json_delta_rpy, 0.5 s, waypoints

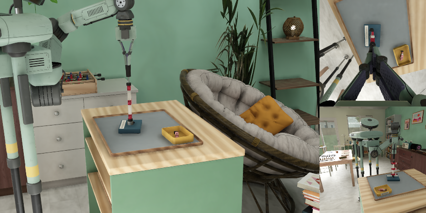R 592 12 315, 2 0 -100, 83 -56 1, 0. Base. Camera -270 -1560 615, 52 81 -27, 83 -55 -2

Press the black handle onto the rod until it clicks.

{"arm": {"position": {"x": 1.4, "y": 0.5, "z": -1.8}, "rotation": {"roll": 0.3, "pitch": 0.5, "yaw": 0.0}}, "base": {"forward": 0.2, "left": 0.0, "turn_left": 0.0}}
